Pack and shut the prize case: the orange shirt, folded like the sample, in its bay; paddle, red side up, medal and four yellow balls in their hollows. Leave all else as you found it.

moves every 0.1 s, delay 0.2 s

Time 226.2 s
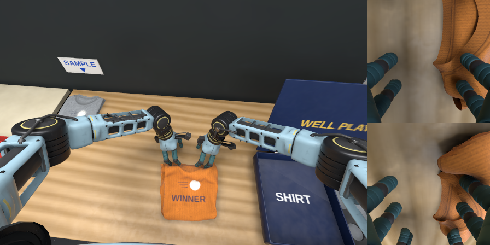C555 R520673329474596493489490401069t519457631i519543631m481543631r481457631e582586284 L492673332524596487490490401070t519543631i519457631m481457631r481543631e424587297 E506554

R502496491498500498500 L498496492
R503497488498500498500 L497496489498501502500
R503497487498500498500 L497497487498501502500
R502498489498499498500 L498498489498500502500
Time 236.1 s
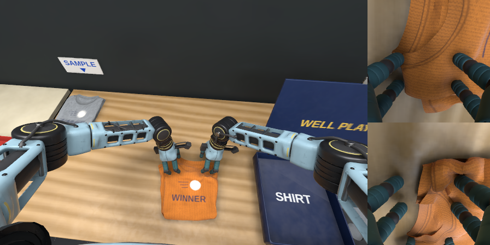C554 R524679323481597485500485401054t519465631i519535631m481535631r481466631e581588283 L490678323519597485500485401051t519533631i519466631m481461631r481535631e422589295 E506554

R501501494497500500500t500505500i500495500m500495500r500505500 L500501494497500500500t500495500i500505500m500500501r500495500
R501501495497500500500t500505500i500495500m500495500r500505500 L500501494497500500500t500495500i500505500r500495500
R500501495497500500500t500505500i500495500m500495500r500505500 L500501494496500500500t500495500i500505500r500495500
R500501495496500500500t500505500i500495500m500494500r500506500 L500502494496500500500t500495500i500506500r500495500
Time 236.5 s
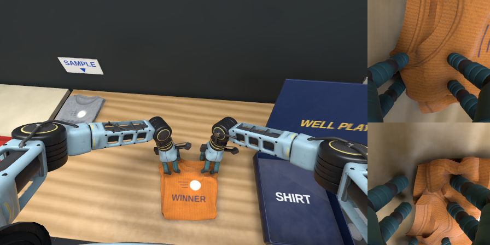C554 R524679322481597484500483401044t519470631i519531631m481530631r481471631e581588283 L490678322519597484500483401041t519528631i519470631m481463631r481531631e422589295 E506554

R500501495496500500500t500505500i500495500m500494500r500506500 L500502494495500500500t500495500i500506500m500501500r500495500
R500501495496500500500t500505500i500495500m500494500r500506500 L499502494495500499500t500495500i500506500m500501500r500495500
R500500495496500500500t500505500i500495500m500494500r500506500 L499503493494500499500t500495500i500506500m500501500r500495500
R500500495496500500500t500505500i500495500m500494500r500506500 L499503493494500499500t500495500i500506500m500501501r500495500
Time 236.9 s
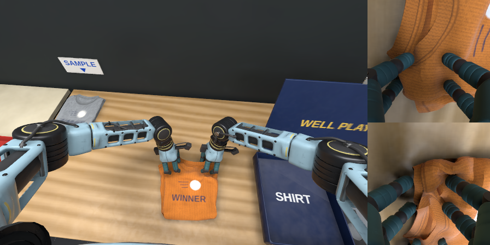C554 R524679321481596479500479402032t519477631i519525631m481523631r481478631e580588283 L490678321519596480500480402027t519521631i519478631m481459631r481525631e423589295 E506554

R500500495495500500500t500505500i500495500m500494500r500506500 L500504493494500500500t500495500i500506500r500495500
R500500495495500500500t500505500i500495500m500494500r500506500 L500504492493500500500t500495500i500506500m500502501r500495500
R500500496495500500500t500505500i500495500m500494500r500506500 L500505492493500500500t500495500i500506500m500502501r500495500
R500500496495500500500t500505500i500495500m500494500r500506500 L499505492492500499500t500495500i500506500m500502501r500494500
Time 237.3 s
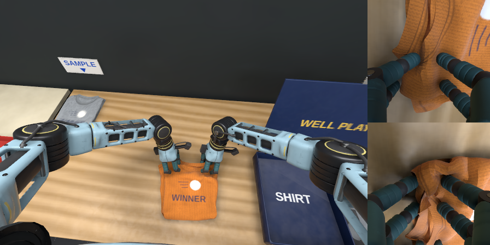C554 R524679319481595476500475403022t519482631i519521631m481517631r481484631e579588283 L490677320519595477500477403015t519515631i519483631m481455630r481521631e423589295 E506554

R501500496494500500500t500505500i500494500m500494500r500506500 L499506492491500499500t500494500i500506500r500494500
R500500496495500500500t500506500i500494500m500494500r500506500 L499506492491500499500t500494500i500507500r500494500
R500501497495500500500t500506500i500494500m500494500r500507500 L499507492491500499500t500494500i500508499m500504502r500494500
Rt500506499i500493499m500493499r500508499 L499508492t500493499i500509498r500494500
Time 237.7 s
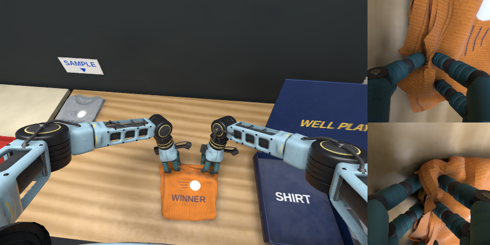C554 R524679318481593470500469405012t518487631i519516632m481511632r481489632e577589284 L490677319519595473500473404005t519510632i519488632m481451629r481515631e424589296 E506554

R500501498t500507499i500492499m500492498r500509498 Lt500497499i500505498m500505502r500494500
Rt500503499i500495499m500494498r500506498 Lr500494499
Rt500513493i500479490m500477488r500523488 Lr500494499
Rt500524486i500463477m500463475r500537474 Lr500494499
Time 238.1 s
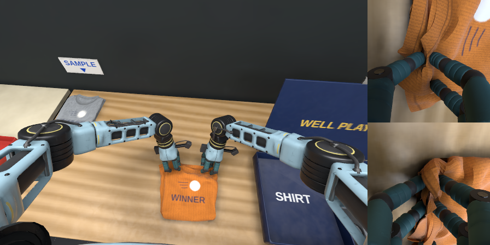C554 R524679318481592466500465406006t518492632i519514633m481510633r481492633e575589284 L490677319519594470500470405003t519507633i519488634m481449629r481508632e425590296 E506554

Rt500530479i500455465m500455462r500545461 L499508493494500499500r500494500
Rt500529480i500457466r500544462 Lt500491496i500516494m500516503r500491496
Ri500457467 Lt500480489i500532482m500536499r500477484
Lt500471481i500544467m500553490r500466471
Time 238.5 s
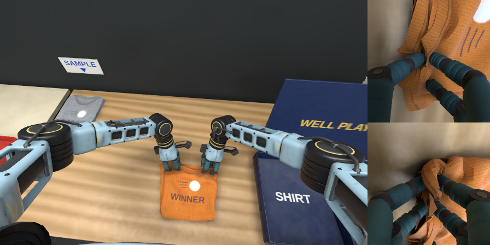C554 R524679318481592466500465406002t518493631i519512632m481509633r481493633e575589284 L490677319519594470500470405003t519507632i519488633m481448629r481503631e425590296 E506554

Lt500469478i500546462m500553486r500471472
Lt500468478i500547462m500534487r500480482
R500500499
hold
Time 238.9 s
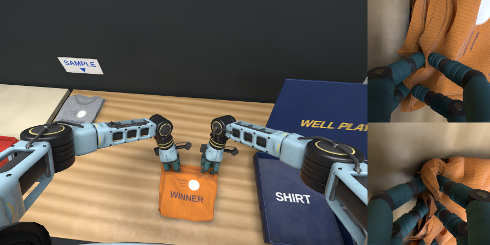C554 R524679317481592466500465406002t518493631i519511631m481509633r481493633e575589284 L490678317519593467500467406000t519506631i519490633m481472629r481487621e426590295 E506554

hold
R500498499 L499500497499500500500
R500494499501500500500 L499497497500500500500r500479481
R500488498502501500500 L499491498501501500500
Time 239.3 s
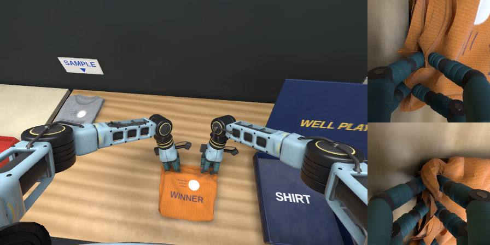C554 R524679317481592466500465406002t518493631i519511631m481509633r481493633e575589284 L490678317519592466500466406000t519506631i519490633m481473630r481487622e426590295 E506554

R500483498503501500500 L499485498502501500500m500534486
R500479497504501500500 L499480498503501500500
R500477496505501500500 L500477498504501500500t500472483i500542470m500526491r500484487e487487504
R500475495505502500500 L499475498505502500500t500477488i500535479m500516495r500490493e486486504
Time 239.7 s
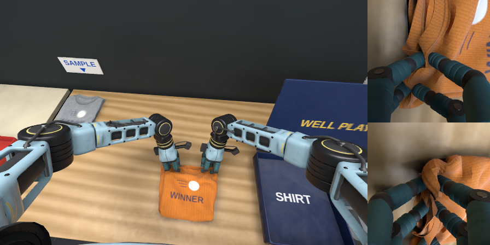C555 R524675317481593468499467406002t518493631i519511631m481509633r481493633e580587284 L490675317519593468499467406000t519506631i519490633m481473630r481487623e423589295 E506554

R500475494506502500500 L500475497506502499500t500481492i500529485m500509498r500496498e486485504
R500475493506502500500 L500475496506502499500t500478489i500534481m500514496r500492495
R500475493506501500500 L500475495506502500500t500479489i500534481m500514496
R499475492506501500500 L500475494506502500500i500537480m500516496r500490494
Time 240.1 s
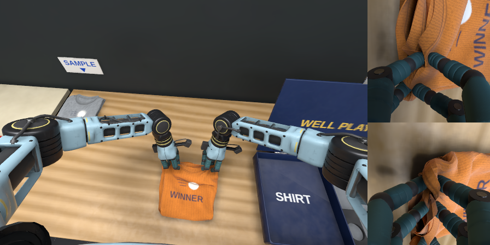C555 R524667316481595474497473404002t518493631i519511631m481509633r481493633e587583283 L490667317519594473497473404001t519505632i519488634m481472631r481488623e418584296 E506554

R499475491506502500500e517485498 L499475493506502500500t499481490i500533483m500511497r500494497
R499476490506502500500 L499476492506502500500
R499476489506502500500 L499476491507502500500
R499478489506501500500m500456463 L499477491506501500500t500480489i500535481m500514496r500492495
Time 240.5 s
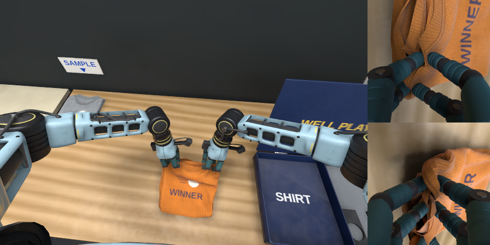C555 R524660314480596481496480402002t518493631i519511631m481508633r481493633e592580282 L490660315518596479496479402000t519505632i519488634m481472631r481487624e415581296 E506554

R499479489506501500500 L499479491506501499500t500481490i500533483m500512497r500494496
R499483491505501500500 L499483493504501499500t500480489i500535481m500514496r500492495
R500488493 L499487494503501500500t499481490i500533482m500512497r500494496
R500493495
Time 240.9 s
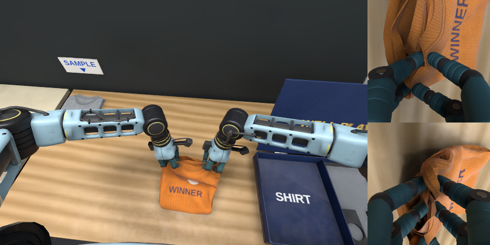C554 R523653311480597488494487401002t518493631i519511631m481508633r481493633e597575281 L489653313518597486494486401000t519505632i519488635m481472631r481487624e410578296 E506554

L500496497
hold
R500499499
hold
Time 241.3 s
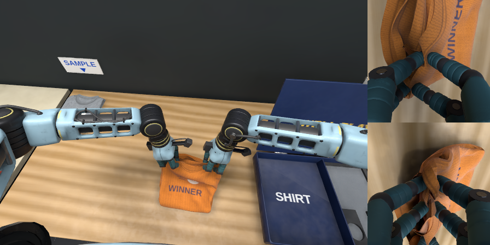C554 R523650310480598491493489401002t518493631i519511631m481508633r481493633e599574280 L489650312518598488493489401000t519505632i519488635m481472631r481487624e409576296 E506554

hold
hold
R500500499501500500500
L501500500
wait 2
L500500499
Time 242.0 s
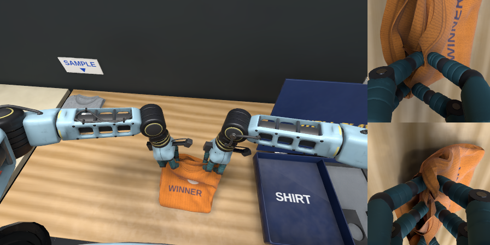C554 R523650310480598491493490401002t518493631i519511631m481508633r481493633e599574280 L490650312518598488493489401000t519505632i519488635m481472631r481487624e409577296 E506554

hold
hold
hold
R500499499
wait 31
R500496498 L500496498501500500500
R500491496501500500500 L500491496502501500500
R500484494502501500500 L500484494503501499500
R500479492503501500500 L500478493503501499500
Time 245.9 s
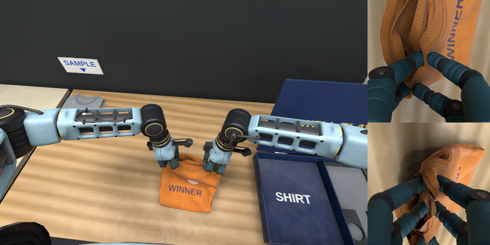C555 R523649309480598491493490401001t518493631i519511631m481509633r481493633e599574280 L490649312518598488493489401000t519505632i519488635m481472631r481487624e409576296 E506554

R501473490504501499500 L501473492504501499500
R501469490505501499500 L501469492505501500500
R501466491505501499500 L501467492505501500500t500480489i500535480m500515496r500493495
R501466492505501500500 L501465493505501500500e495484503
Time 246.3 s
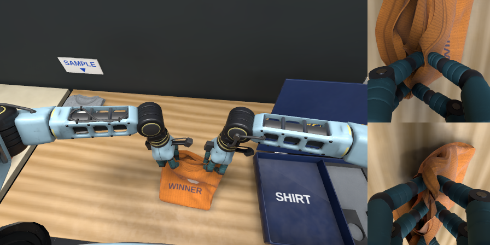C554 R523644308480598494492492401001t518493631i519511631m481509633r481493633e601572279 L490644310519598491492493401000t519505632i519488635m481472631r481487624e407574295 E506554

R501465494504501500500 L501465495t499477487i500539476m500520494r500489492
R501465496503501500500 L502465496503501500500t499474485i500542472m500524492r500486489
R501465498 L502465498t499472482i500546467m500529489r500483485
R502465499 L502465498t499470479i500548462m500533486r500480481
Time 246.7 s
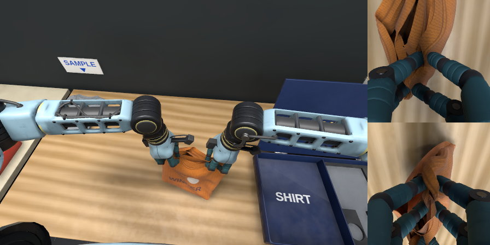C554 R524631306481598501491499400001t518493631i519511631m481508633r481493633e605566278 L490631308519598497491499400000t519505632i519489635m481472631r481487623e405569296 E506554

R501465499e502482502 L501465500t499472482i500546467m500528489r500483485
R502465499 L501465500500501500500t499470480i500548463m500532486r500481482
R502465499500501500500 L502464500i500547464m500531487r500481483
R502465500 L502465501t499476486i500541474m500522493r500488491
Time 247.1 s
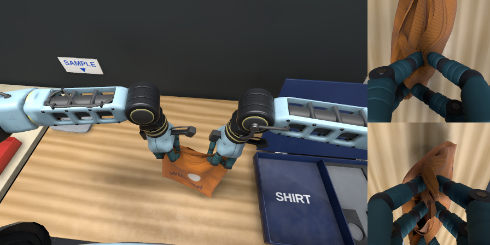C554 R524620305481598502490500400001t518493631i519511631m481509633r481493633e607561278 L491620308519598498491500400000t519505632i519489635m481472631r481486623e405564297 E506554

R501467501 L502467501t499481490i500533482m500512497r500495497
R501471501 L502471502t499480489i500535480m500514496r500493495
R501476501 L501477502t499481490i500533482m500512496r500495496
R501482500 L501482501500501500500
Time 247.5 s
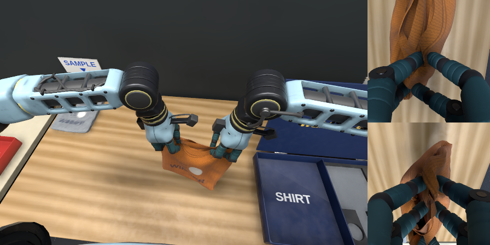C554 R525609306481598502489500401001t518493631i519511631m481509633r481493633e607557278 L491609309519598498490500400000t519505632i519488635m481472631r481487624e405560299 E506554

R500489499 L500489500
R500495499 Lm500512497
Lr500495497
R500499499 L500499499
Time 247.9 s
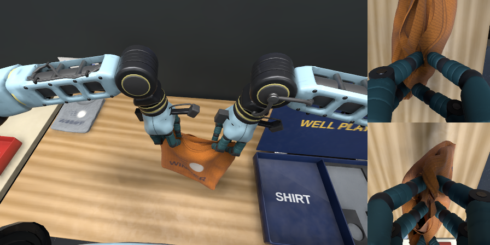C554 R525604306481598502490500401001t518493631i519511631m481509633r481493633e607555278 L491604310519598498489500401000t519505632i519488635m481472631r481487623e406559299 E506554

hold
hold
hold
hold
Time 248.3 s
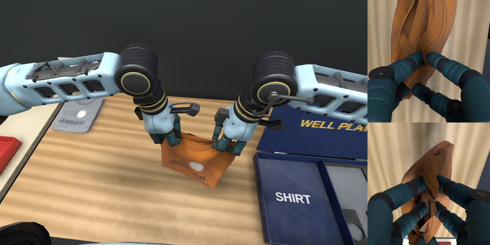C554 R525604306481598502490500401001t518493631i519511631m481509633r481493633e607555278 L491604310519598498489500401000t519505632i519488635m481472631r481487623e406559299 E506554

hold
hold
hold
hold
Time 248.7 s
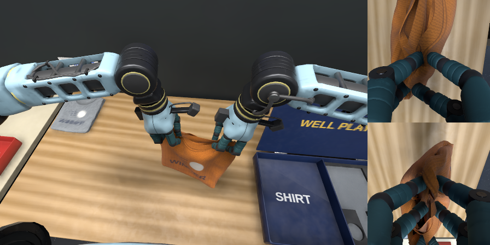C554 R525604306481598502490500401001t518493631i519511631m481509633r481493633e607555278 L492604310519598498489500401000t519505632i519488635m481472631r481487623e406559299 E506554

hold
hold
hold
hold
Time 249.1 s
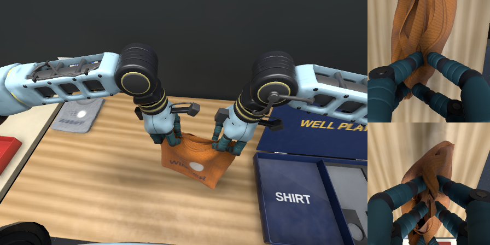C554 R525604306481598502490500401001t518493631i519511631m481509633r481493633e607555278 L491604310519598498489500401000t519505632i519488635m481472631r481487623e406559299 E506554

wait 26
B499495500
B496487500
B493477500
B491468499
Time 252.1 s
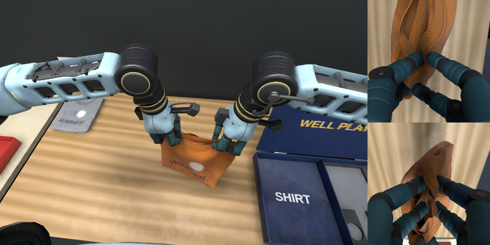C555 R526604306481598502490500401001t518493631i519511631m481509633r481493632e609555277 L492604309520598498489500401000t519505632i519488635m481472631r481487623e408559298 E506554

B489460499
B486453499
B484446500
B483441500
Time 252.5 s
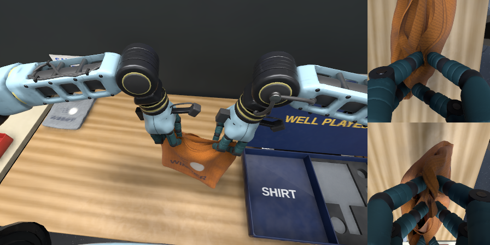C555 R526604306481598502490500401001t518493631i519511631m481509633r481493632e608555277 L492604309519598498489500401000t519505632i519488635m481472631r481487623e407559299 E506554

B482437499
B481435499
B480433499
B480433499
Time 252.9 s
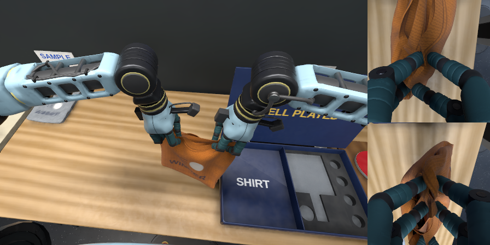C555 R525604306481598502490500401001t518493631i519511631m481509633r481493632e608555278 L492604310519598498489500401000t519505632i519488635m481472631r481487623e406559299 E506554

B481434499
B482436499
B483440499
B484445499
